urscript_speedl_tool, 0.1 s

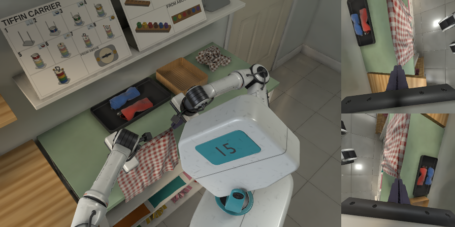R 23 924 780, -26 92 30, -60 -40 69, 2. L -192 924 597, -26 92 30, 60 40 -69, 2. Base. Camera 1942, 0 74 67, 100 0 0

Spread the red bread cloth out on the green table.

speedl(in_tool([0.000, 0.076, 0.047, -0.07, 0.00, 0.00]), a=5) # right
rq_move(255) # right
speedl(in_tool([0.003, -0.068, 0.058, 0.05, 0.00, 0.02]), a=5) # left
rq_move(255) # left
set_base([0.000, 0.000, 0.00])
